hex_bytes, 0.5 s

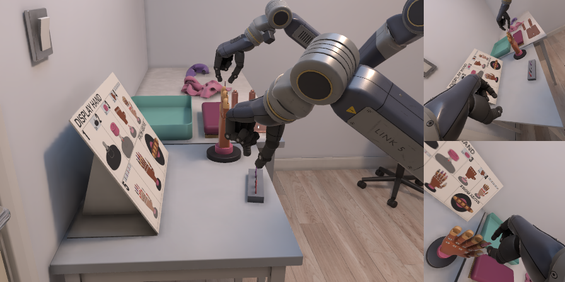R 42 255 1109, -14 97 20, -99 -14 0, 7, tips 15 31 124, 15 62 126, 6 44 74, -10 41 65, -21 40 59. L 74 271 590, -10 98 17, 49 20 -85, 11, tips 15 -28 124, 15 -66 126, 6 -44 74, -10 -40 66, -21 -39 59. Base. Camera 494, 0 38 92, 100 0 0

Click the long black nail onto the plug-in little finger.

AE165D73085A8058E5ECD8008008008008008008008008008008008008027F3813800800800800800800E26800800800800800800800800800800800800800800800800800800
